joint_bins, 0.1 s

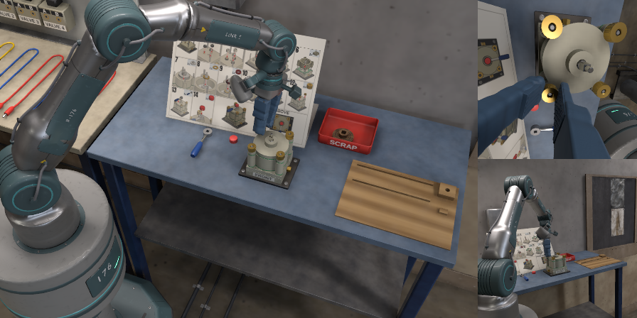R joints -47 35 83 -6 73 -117, 440 400 112, -5 -20 -98, -24 -95 21, 19. Torso joints 110. Base. Camera 730 -507 1055, -24 62 -75, 94 35 -1

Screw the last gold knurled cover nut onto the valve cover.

131 128 127 137 129 165 0 128 128 128 128
